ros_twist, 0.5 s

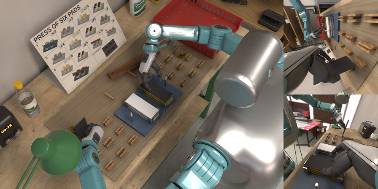R 443 -61 996, -53 8 -84, 13 99 1, 33, tips 15 14 124, 15 80 126, 6 44 74. L 505 302 1024, 80 -2 -60, 2 100 -1, 34, tips 15 -13 124, 15 -79 125, 6 -43 68. Base. Camera -11 597 2107, 35 -43 -83, -79 -62 0

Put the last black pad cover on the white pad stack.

right_twist: {linear: {x: 0.055, y: -0.024, z: 0.012}, angular: {x: -0.09, y: -0.19, z: -0.66}}
right_gripper: {position: 0.034}
right_thumb: {thumb_x: 0.000, thumb_y: -0.008, thumb_z: 0.000}
right_index: {index_x: 0.000, index_y: 0.009, index_z: 0.000}
right_middle: {middle_x: 0.000, middle_y: 0.000, middle_z: 0.006}
left_twist: {linear: {x: -0.009, y: -0.194, z: 0.070}, angular: {x: 0.02, y: 0.21, z: 0.01}}
left_gripper: {position: 0.019}
left_thumb: {thumb_x: 0.000, thumb_y: 0.000, thumb_z: 0.000}
left_index: {index_x: 0.000, index_y: 0.000, index_z: 0.000}
left_middle: {middle_x: 0.000, middle_y: 0.000, middle_z: 0.000}
cmd_vel: {linear: {x: 0.000, y: 0.000}, angular: {z: 0.000}}
